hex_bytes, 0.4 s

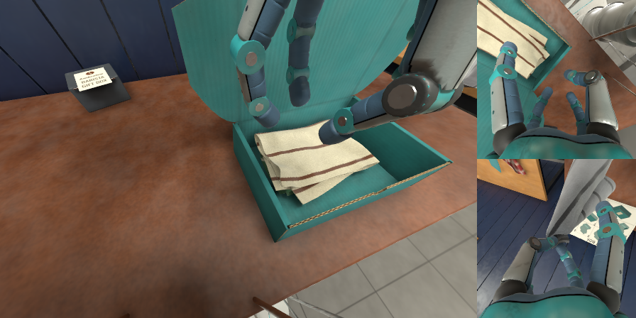R 462 -197 364, 20 71 68, -94 -6 34, 0, tips 0 -6 123, 75 0 122, 0 7 122, -76 0 122. L 55 67 103, -1 100 -1, 23 -1 -97, 29, tips 0 25 123, 76 0 122, 0 -18 123, -33 0 123. Base. Head 0 52. Camera 287, 0 79 61, 100 0 0

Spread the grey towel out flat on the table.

8077E37EF7FC7EF803FFF8008008008008008008008008008008008007FD80A7FD800800800C5280080080080080080080080080080080080072A8695F1800800
